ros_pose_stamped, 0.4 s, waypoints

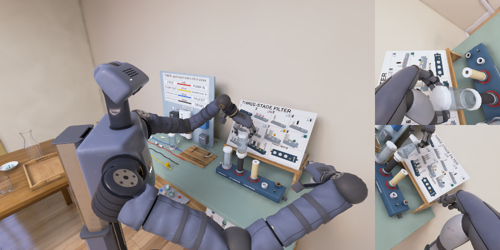R 698 -140 260, 29 31 -91, 22 90 38, 96, tips 15 -12 123, 21 106 124, 4 106 125, -13 107 122, -28 104 102. L 592 223 286, 17 32 -93, -87 49 1, 45, tips 15 -15 125, 24 -76 126, 6 -75 125, -10 -43 56, -22 -41 51. Base. Camera 213 -602 742, 9 91 -41, 99 -12 -3
right_pose: {position: {x: 0.6978, y: -0.1405, z: 0.2597}, orientation: {x: 0.139, y: 0.967, z: 0.176, w: 0.124}}
right_gripper: {position: 0.0960}
right_thumb: {thumb_x: 0.0150, thumb_y: -0.0120, thumb_z: 0.1231}
right_index: {index_x: 0.0211, index_y: 0.1057, index_z: 0.1242}
right_middle: {middle_x: 0.0040, middle_y: 0.1063, middle_z: 0.1253}
right_ring: {ring_x: -0.0125, ring_y: 0.1067, ring_z: 0.1216}
right_little: {little_x: -0.0281, little_y: 0.1044, little_z: 0.1022}
left_pose: {position: {x: 0.5925, y: 0.2230, z: 0.2859}, orientation: {x: -0.497, y: 0.847, z: 0.097, w: 0.160}}
left_gripper: {position: 0.0452}
left_thumb: {thumb_x: 0.0154, thumb_y: -0.0153, thumb_z: 0.1246}
left_index: {index_x: 0.0239, index_y: -0.0758, index_z: 0.1257}
left_middle: {middle_x: 0.0064, middle_y: -0.0752, middle_z: 0.1252}
left_ring: {ring_x: -0.0105, ring_y: -0.0432, ring_z: 0.0558}
left_little: {little_x: -0.0219, little_y: -0.0415, little_z: 0.0512}
base: {forward: 0.0000, left: 0.0000, turn_left: 0.000}

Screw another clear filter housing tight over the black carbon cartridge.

right_pose: {position: {x: 0.6975, y: -0.1407, z: 0.2598}, orientation: {x: 0.139, y: 0.967, z: 0.176, w: 0.124}}
left_pose: {position: {x: 0.5925, y: 0.2232, z: 0.2243}, orientation: {x: -0.498, y: 0.850, z: 0.095, w: 0.147}}
left_gripper: {position: 0.0307}
left_thumb: {thumb_x: 0.0188, thumb_y: -0.0514, thumb_z: 0.1146}
left_index: {index_x: 0.0218, index_y: -0.0567, index_z: 0.1217}
left_middle: {middle_x: 0.0059, middle_y: -0.0571, middle_z: 0.1194}
left_ring: {ring_x: -0.0107, ring_y: -0.0435, ring_z: 0.0555}
left_little: {little_x: -0.0212, little_y: -0.0407, little_z: 0.0519}
base: {forward: -0.0002, left: 0.0001, turn_left: 0.000}
